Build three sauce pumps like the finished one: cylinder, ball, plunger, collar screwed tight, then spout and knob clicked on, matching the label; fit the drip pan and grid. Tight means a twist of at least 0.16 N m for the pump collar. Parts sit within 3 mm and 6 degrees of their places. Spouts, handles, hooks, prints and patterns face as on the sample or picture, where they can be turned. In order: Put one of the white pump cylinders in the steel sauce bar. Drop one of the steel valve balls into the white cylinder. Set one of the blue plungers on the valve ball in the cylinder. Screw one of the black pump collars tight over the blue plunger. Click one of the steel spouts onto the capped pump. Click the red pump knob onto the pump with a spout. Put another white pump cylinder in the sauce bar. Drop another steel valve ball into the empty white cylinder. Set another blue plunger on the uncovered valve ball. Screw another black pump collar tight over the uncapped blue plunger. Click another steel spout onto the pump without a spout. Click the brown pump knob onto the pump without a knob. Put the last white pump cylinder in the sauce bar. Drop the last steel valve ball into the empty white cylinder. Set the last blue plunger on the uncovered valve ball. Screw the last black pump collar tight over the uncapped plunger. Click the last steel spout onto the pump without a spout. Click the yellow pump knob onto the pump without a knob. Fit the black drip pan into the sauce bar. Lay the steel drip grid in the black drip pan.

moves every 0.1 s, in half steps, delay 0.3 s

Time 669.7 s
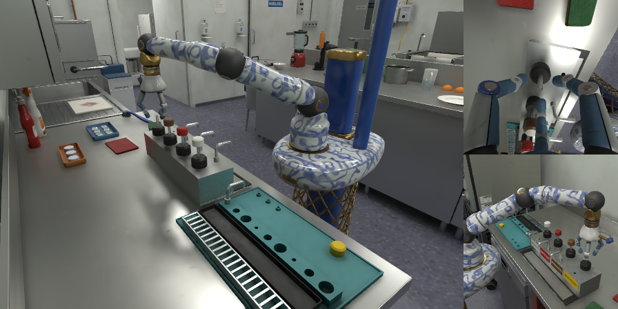C525 R428583520500600500596500528046t500469647i525515647m472517646e500533486

R561486417500424500500t500501500i498499500m502499500e565458422
R564490414500412500500i503502501e572458427
R562492413501406498500t500496502
R562494415501402498500i504502501
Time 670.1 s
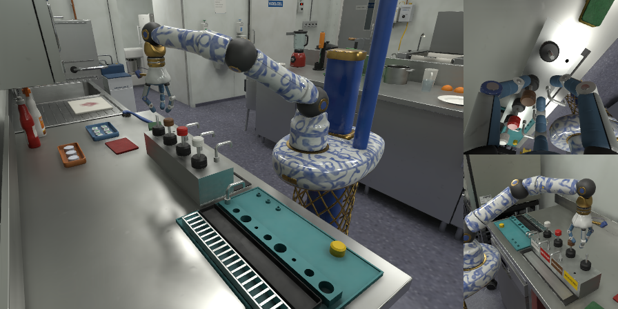C525 R438576506499600500575501566033t500475645i519511645m478513645e511524471

R560494418500398500500
R557492421500398500500e576458476
R556494423501398498500e570462485
R553496426501398498500e568462497
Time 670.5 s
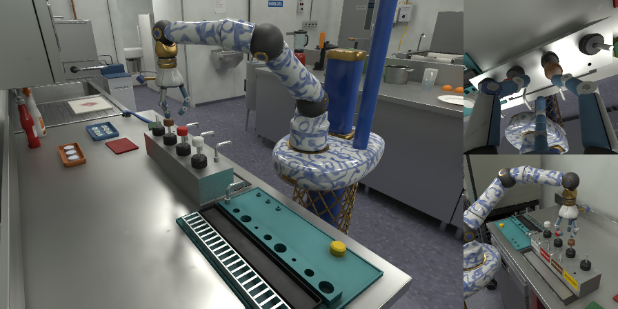C525 R452574488499600500512500599041t500471647i525514647m476515646e528514461

R552498428500398500500e564462506
R552500428500400500500e562466512
R552502428500398500500e555468518
R552504428498398499500e549470522
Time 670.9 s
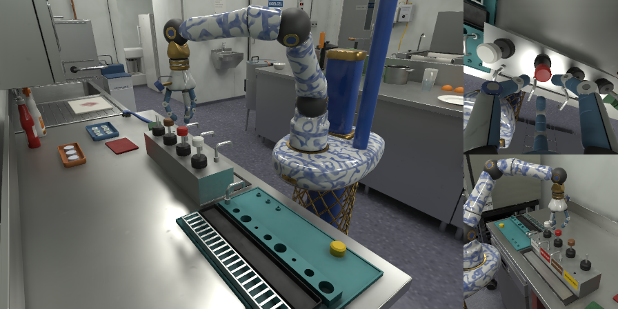C525 R464573472499600500440499580041t500471647i525514647m475515646e544506460

R553508426498400499500
R554512424500400500500
R555518425500400500500
R556526423500400500500
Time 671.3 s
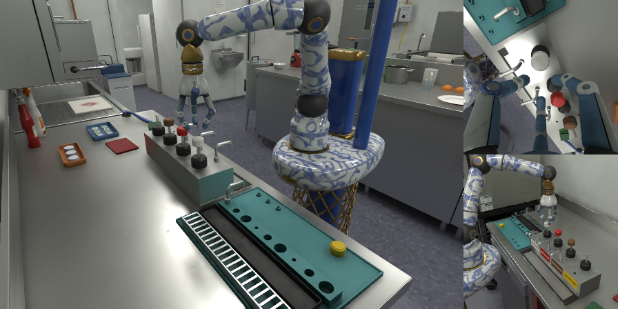C525 R476575456499600500401499516041t500471647i525514647m475515646e555499464

R556536423498400499500e519494505
R552550428498406499500
R547566437500414500500
R534578451500426500500
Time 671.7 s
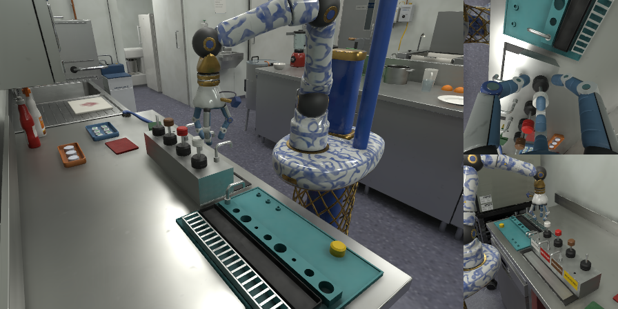C525 R488580440499600500417500444041t500471647i525514647m475515646e561496468

R523584468498438499500
R513572484498458499500
R504550495498480499500
R500524500
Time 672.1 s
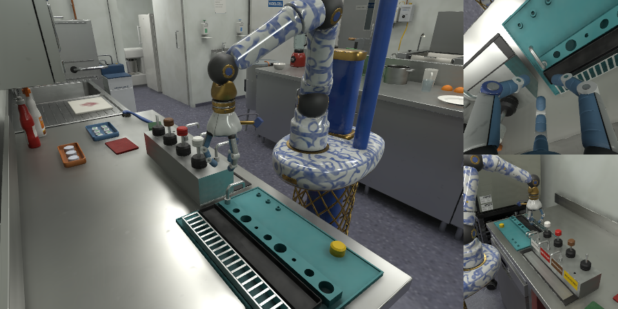C525 R496597429500600501461501408041t500471647i525514647m475515646e560498463

R500506500
R500500500499500502500
hold
hold
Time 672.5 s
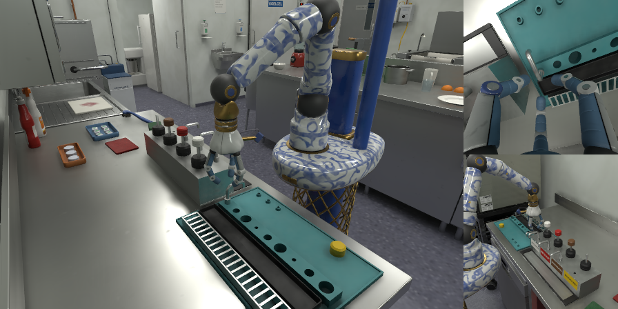C525 R497604428500600500469500405041t500471647i525514647m475515646e559500461

R498512499500494500500
R496528499500488500500
R494544498
R497554501e486522471
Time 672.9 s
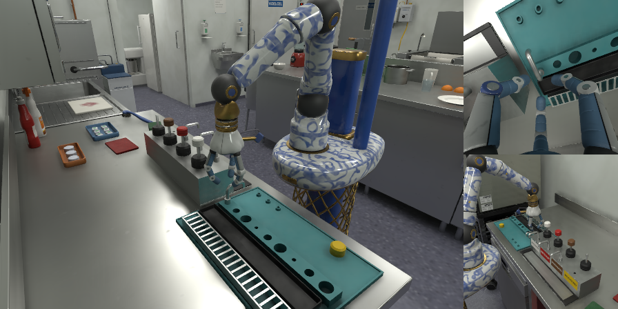C525 R496605428500600500471500404041t500471647i525514647m475515646e558500461

R500548500
R500534500
R499518502
R500504500
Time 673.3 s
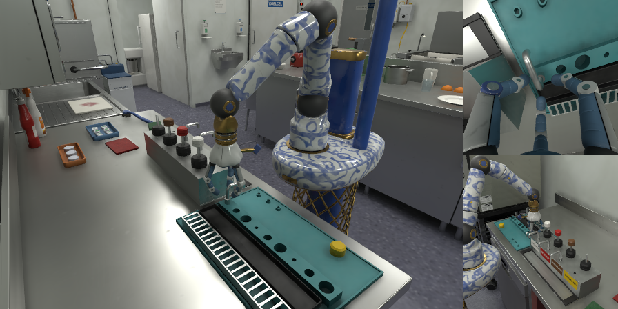C525 R496615428500600500475500403041t500471647i525514647m475515646e555504456

hold
Rt500503500i497499500m502499500
Rt500506500i495498500m504498500
hold
Rt500506500i495497500m504497500
